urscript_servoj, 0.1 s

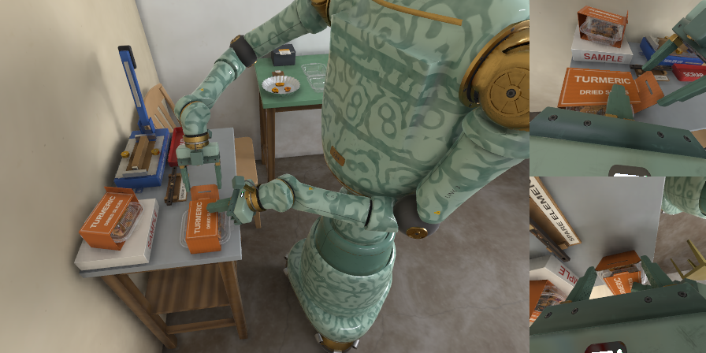R joints 50 43 -68 94 -130 72 -51, 466 -168 858, 11 38 -92, -96 27 0, 79. L joints 5 -4 -39 89 -12 -33 27, 463 -78 859, 79 -46 -41, -50 -86 0, 0. Torso joints 392. Base. Camera 500 427 1454, -25 -66 -71, -93 37 -2
servoj([0.8707, 0.7542, -1.1867, 1.6367, -2.2655, 1.2524, -0.8965]) # right
rq_move(71) # right
servoj([0.0948, -0.0711, -0.6821, 1.5564, -0.2034, -0.5682, 0.4752]) # left
rq_move(255) # left
set_torso([0.392])
set_base([0.000, 0.000, 0.0000])

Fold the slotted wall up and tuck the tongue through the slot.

servoj([0.8690, 0.7535, -1.1835, 1.6377, -2.2616, 1.2503, -0.8950]) # right
rq_move(80) # right
servoj([0.0958, -0.0709, -0.6819, 1.5545, -0.2014, -0.5716, 0.4750]) # left
rq_move(252) # left
set_base([0.000, 0.000, 0.0001])
